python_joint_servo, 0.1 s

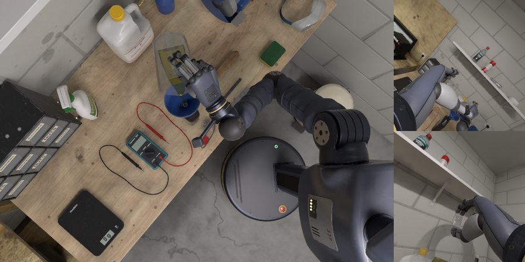R joints 11 34 -8 138 -60 -83 58, 464 -430 455, 61 -74 -28, 4 -32 94, 39, tips 15 19 124, 24 73 125, 7 74 125, -10 43 55, -22 42 51. L joints 87 51 -28 137 -105 63 -50, 359 52 689, 6 -99 -8, -100 -6 -7, 96, tips 15 12 123, 21 -106 124, 4 -106 125, -13 -107 122, -28 -104 102. Torso joints 875. Camera 436 -205 1198, -2 -7 -100, -100 8 1
right.servo_j([0.189, 0.599, -0.138, 2.406, -1.040, -1.443, 1.007])
right.gripper.move(0.039)
right.move_thumb(0.015, 0.019, 0.124)
right.move_index(0.024, 0.073, 0.125)
right.move_middle(0.007, 0.074, 0.125)
right.move_ring(-0.010, 0.043, 0.055)
right.move_little(-0.022, 0.042, 0.051)
left.servo_j([1.525, 0.887, -0.494, 2.394, -1.828, 1.101, -0.873])
left.gripper.move(0.096)
left.move_thumb(0.015, 0.012, 0.123)
left.move_index(0.021, -0.106, 0.124)
left.move_middle(0.004, -0.106, 0.125)
left.move_ring(-0.013, -0.107, 0.122)
left.move_little(-0.028, -0.104, 0.102)
torso.move(0.875)

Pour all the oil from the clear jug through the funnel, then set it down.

right.servo_j([0.187, 0.607, -0.148, 2.405, -1.051, -1.441, 1.007])
right.gripper.move(0.025)
right.move_thumb(0.017, 0.052, 0.114)
right.move_index(0.022, 0.057, 0.121)
right.move_middle(0.006, 0.058, 0.120)
right.move_ring(-0.011, 0.044, 0.055)
left.servo_j([1.526, 0.887, -0.493, 2.393, -1.826, 1.102, -0.873])
